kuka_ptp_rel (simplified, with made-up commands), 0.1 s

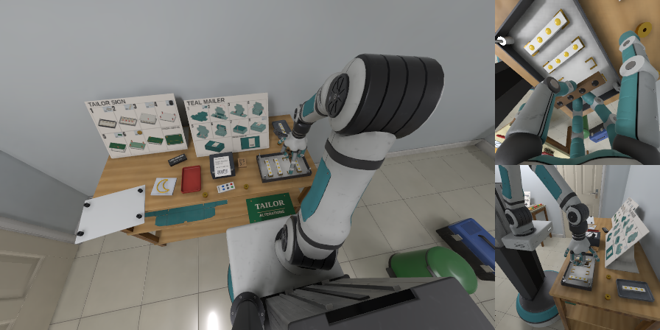R joints 20 14 122 0 43 72, 469 -143 895, 1 0 -100, -3 -100 0, 17, tips 0 -16 147, 93 -30 143, 9 14 147, -9 14 146, -93 -31 143. Torso joints 612. Base. Head -11 55. Camera 12 172 1547, 56 -11 -82, -20 -98 0

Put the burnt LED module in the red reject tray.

PTP_REL {A1 -1.04, A2 -1.09, A3 0.42, A4 -0.02, A5 0.67, A6 1.06}
GRIP(1.5)
